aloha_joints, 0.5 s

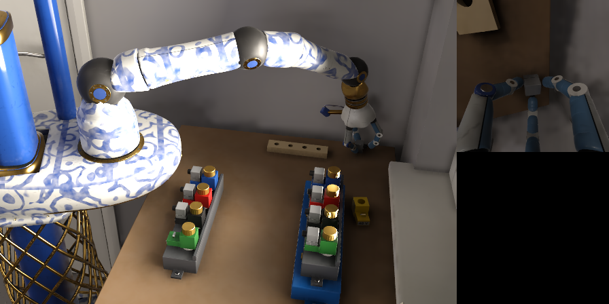R joints 3 73 27 50 -30 47 -13, 743 107 846, 24 8 -97, 80 54 25, 38, tips 0 -27 146, 23 13 147, -24 13 147. Torso joints 586. Base. Camera 199 -1165 1758, 10 81 -58, 99 -13 0
[0.053, 1.282, 0.476, 0.866, -0.526, 0.826, -0.230, 0.27, 0.000, -0.027, 0.146, 0.023, 0.013, 0.147, -0.024, 0.013, 0.147, 0.586, 0.000, 0.000, 0.000]

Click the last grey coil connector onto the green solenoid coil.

[0.053, 1.282, 0.475, 0.869, -0.527, 0.823, -0.228, 0.11, 0.000, -0.021, 0.146, 0.018, 0.010, 0.147, -0.019, 0.010, 0.147, 0.586, 0.000, 0.000, 0.000]
